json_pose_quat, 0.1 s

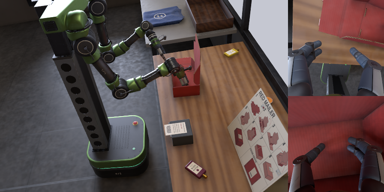R 600 -58 22, 39 -6 -92, -3 -100 6, 58, tips 0 -37 146, 12 38 146, -12 37 147. L 457 204 88, 37 -7 -92, 12 -98 13, 72, tips 0 45 145, 12 -44 147, -12 -45 147. Base. Camera 518 -1466 1235, -11 74 -67, 99 2 -15
{"right": {"position": [0.600, -0.058, 0.022], "rotation": [0.031, 0.980, -0.009, 0.198], "gripper": 0.058, "thumb": [0.000, -0.037, 0.146], "index": [0.012, 0.038, 0.146], "middle": [-0.012, 0.037, 0.147]}, "left": {"position": [0.457, 0.204, 0.088], "rotation": [0.050, 0.978, 0.073, 0.188], "gripper": 0.072, "thumb": [0.000, 0.045, 0.145], "index": [0.012, -0.044, 0.147], "middle": [-0.012, -0.045, 0.147]}, "base": [0.000, 0.000, 0.000]}

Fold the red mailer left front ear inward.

{"right": {"position": [0.599, -0.059, 0.008], "rotation": [0.036, 0.981, -0.010, 0.191], "gripper": 0.065, "thumb": [0.000, -0.044, 0.147], "middle": [-0.012, 0.038, 0.147]}, "left": {"position": [0.459, 0.204, 0.077], "rotation": [0.050, 0.978, 0.073, 0.187], "gripper": 0.073, "thumb": [0.000, 0.046, 0.145], "index": [0.012, -0.045, 0.147]}}
